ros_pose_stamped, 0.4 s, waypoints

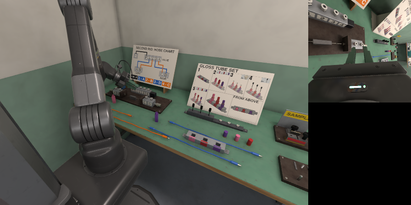R 517 184 150, 50 -63 -60, 2 -69 73, 22. Base. Camera -140 -344 562, 72 43 -54, 50 -87 -2
pose: {position: {x: 0.5174, y: 0.1840, z: 0.1501}, orientation: {x: 0.888, y: 0.108, z: 0.233, w: 0.381}}
gripper: {position: 0.0222}
base: {forward: 0.0000, left: 0.0000, turn_left: 0.000}

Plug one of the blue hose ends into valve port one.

pose: {position: {x: 0.4779, y: 0.0447, z: 0.1446}, orientation: {x: 0.881, y: 0.242, z: 0.101, w: 0.395}}
